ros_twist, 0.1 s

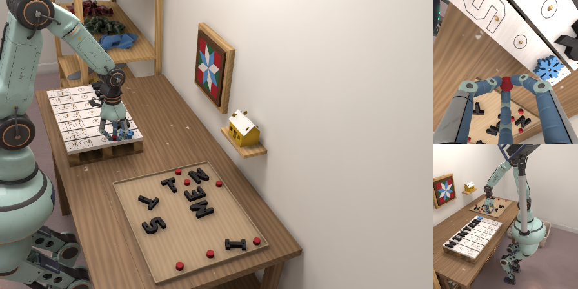R 303 53 135, 0 -1 -100, 99 16 0, 18, tips 0 -16 146, 16 9 147, -15 8 146. Base. Camera -41 -1250 1077, 42 70 -58, 88 -46 9

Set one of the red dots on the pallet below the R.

twist: {linear: {x: -0.038, y: 0.265, z: -0.013}, angular: {x: -0.01, y: -0.03, z: 0.16}}
gripper: {position: 0.003}
thumb: {thumb_x: 0.000, thumb_y: 0.000, thumb_z: 0.000}
index: {index_x: 0.000, index_y: 0.000, index_z: 0.000}
middle: {middle_x: 0.000, middle_y: 0.000, middle_z: 0.000}
cmd_vel: {linear: {x: 0.000, y: 0.000}, angular: {z: 0.00}}
